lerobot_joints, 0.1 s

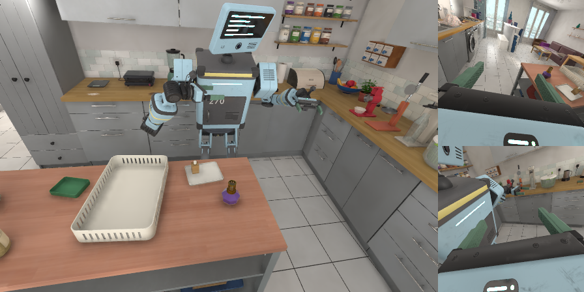R joints 63 32 -17 119 -52 77 -30, 337 -92 419, -33 94 -12, 94 33 -3, 110. L joints -32 21 73 139 112 -48 139, 265 474 288, 97 -23 -11, -23 -97 1, 110. Torso joints 480. Base. Camera 1248 -217 744, -81 14 -57, 13 99 6
{"right_j1.pos": 62.7, "right_j2.pos": 31.7, "right_j3.pos": -16.7, "right_j4.pos": 118.6, "right_j5.pos": -52.5, "right_j6.pos": 77.3, "right_j7.pos": -29.8, "right_grip.pos": 100, "left_j1.pos": -31.9, "left_j2.pos": 21.1, "left_j3.pos": 73.2, "left_j4.pos": 139.1, "left_j5.pos": 111.8, "left_j6.pos": -48.0, "left_j7.pos": 139.1, "left_grip.pos": 100, "t1.pos": 480.1, "forward.pos": 0.0, "left.pos": 0.0, "turn_left.pos": 0.0}

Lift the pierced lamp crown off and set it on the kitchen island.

{"right_j1.pos": 62.7, "right_j2.pos": 31.7, "right_j3.pos": -16.7, "right_j4.pos": 118.8, "right_j5.pos": -52.6, "right_j6.pos": 77.1, "right_j7.pos": -29.7, "right_grip.pos": 100, "left_j1.pos": -31.9, "left_j2.pos": 21.1, "left_j3.pos": 73.3, "left_j4.pos": 139.0, "left_j5.pos": 112.0, "left_j6.pos": -48.1, "left_j7.pos": 139.0, "left_grip.pos": 100, "t1.pos": 480.1, "forward.pos": 5.4, "left.pos": -16.2, "turn_left.pos": 2.4}
